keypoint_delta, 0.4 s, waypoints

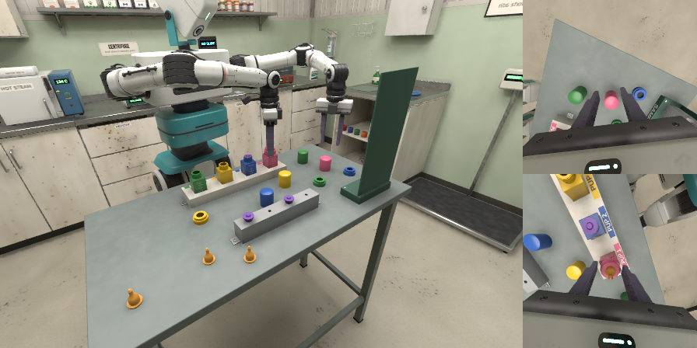R 21 381 873, 0 100 0, -3 0 100, 58. L 269 378 933, 0 100 0, 91 0 -41, 50. Base. Camera 485, -2 49 87, 100 3 0

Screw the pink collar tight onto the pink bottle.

R500500500506500541494500459 L500500500 B500500500
